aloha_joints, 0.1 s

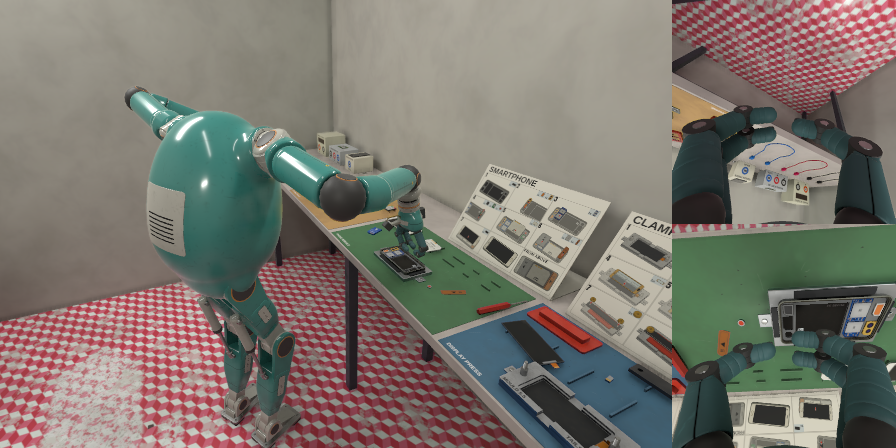R joints -48 71 45 124 76 -75 -52, 209 -552 81, 15 -8 -99, 50 87 1, 16, tips 0 -17 130, 12 16 131, -12 16 130. L joints 39 109 -46 130 -100 44 141, 387 383 116, 38 -9 -92, -5 99 -12, 14, tips 0 16 129, 12 -15 131, -12 -15 131. Torso joints 472. Base. Camera -706 -959 626, 73 54 -42, 59 -81 -2
[0.673, 1.900, -0.799, 2.263, -1.752, 0.773, 2.453, 0.11, 0.000, 0.016, 0.129, 0.012, -0.015, 0.131, -0.012, -0.015, 0.131, -0.845, 1.234, 0.794, 2.160, 1.324, -1.306, -0.908, 0.12, 0.000, -0.017, 0.130, 0.012, 0.016, 0.131, -0.012, 0.016, 0.130, 0.472, 0.000, 0.000, 0.000]

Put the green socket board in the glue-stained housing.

[0.673, 1.892, -0.799, 2.261, -1.755, 0.779, 2.454, 0.11, 0.000, 0.016, 0.129, 0.012, -0.014, 0.131, -0.012, -0.014, 0.131, -0.831, 1.166, 0.813, 2.228, 1.287, -1.338, -0.894, 0.12, 0.000, -0.017, 0.130, 0.012, 0.015, 0.131, -0.012, 0.016, 0.131, 0.472, 0.000, 0.000, 0.000]
